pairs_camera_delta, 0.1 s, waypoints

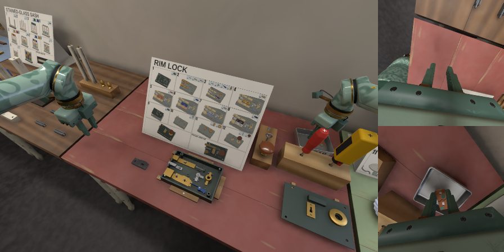R 479 36 666, -1 66 75, 86 -38 35, 23. L -353 9 622, 0 66 75, 36 -70 62, 28. Base. Head 0 48. Camera 565, 0 -67 -74

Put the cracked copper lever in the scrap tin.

R: position x=+0 y=+5 z=+5 rotation rx=+0.0 ry=-0.1 rz=-0.6 grip=-23 | L: position x=+0 y=+0 z=+1 | base forward=+0 left=+0 turn_left=+0.0 | head pan=-0.2 tilt=+0.1
